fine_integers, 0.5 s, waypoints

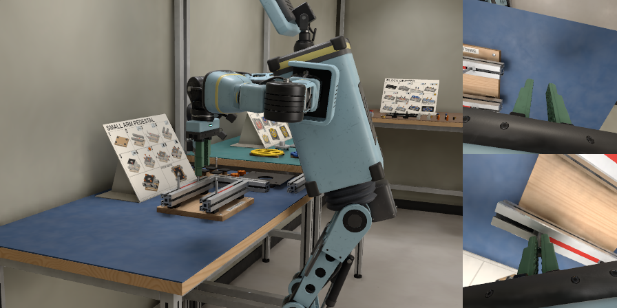R 426 57 103, 1 0 -100, -49 87 0, 7. L 302 414 212, 0 0 -100, 23 97 0, 22. Base. Camera -167 1977 525, 24 -96 -17, -97 -24 1
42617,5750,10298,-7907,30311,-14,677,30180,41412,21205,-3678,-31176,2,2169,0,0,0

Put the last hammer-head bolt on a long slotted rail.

42676,5727,10497,-8013,30311,16,2177,30210,41453,21256,-3452,-31192,-19,2169,6,44,-8
